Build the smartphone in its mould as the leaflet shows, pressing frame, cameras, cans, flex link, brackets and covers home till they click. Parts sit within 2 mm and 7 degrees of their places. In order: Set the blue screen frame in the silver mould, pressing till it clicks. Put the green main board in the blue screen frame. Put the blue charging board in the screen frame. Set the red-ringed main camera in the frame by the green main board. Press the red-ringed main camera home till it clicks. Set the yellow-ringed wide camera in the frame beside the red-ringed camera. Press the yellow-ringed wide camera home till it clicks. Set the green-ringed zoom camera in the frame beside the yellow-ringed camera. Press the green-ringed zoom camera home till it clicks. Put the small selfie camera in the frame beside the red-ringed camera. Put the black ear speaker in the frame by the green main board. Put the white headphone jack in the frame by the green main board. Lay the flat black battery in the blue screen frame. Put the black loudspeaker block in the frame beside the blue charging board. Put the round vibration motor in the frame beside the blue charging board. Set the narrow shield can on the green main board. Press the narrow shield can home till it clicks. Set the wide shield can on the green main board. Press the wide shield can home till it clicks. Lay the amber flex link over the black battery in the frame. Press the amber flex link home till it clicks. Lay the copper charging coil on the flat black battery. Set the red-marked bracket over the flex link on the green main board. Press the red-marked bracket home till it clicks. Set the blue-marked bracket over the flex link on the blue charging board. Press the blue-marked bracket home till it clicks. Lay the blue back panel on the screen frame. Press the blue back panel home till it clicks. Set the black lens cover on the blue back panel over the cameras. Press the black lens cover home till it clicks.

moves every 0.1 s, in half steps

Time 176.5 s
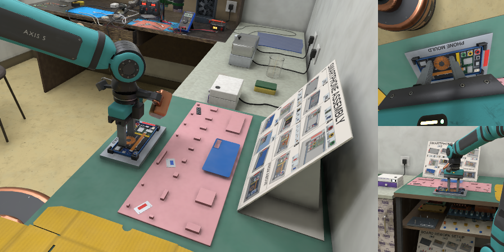C533 R468627416498600500529500596041

R497486500
R498486499
hold
hold
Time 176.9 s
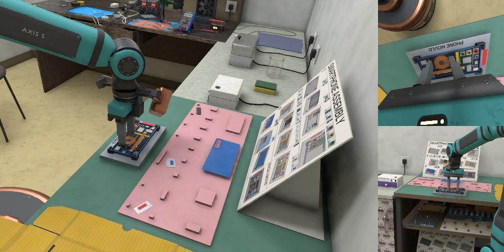C533 R468625416498600500529500596041

hold
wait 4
R500494497501494498500
R502490489501484498500
R508486472501464498500
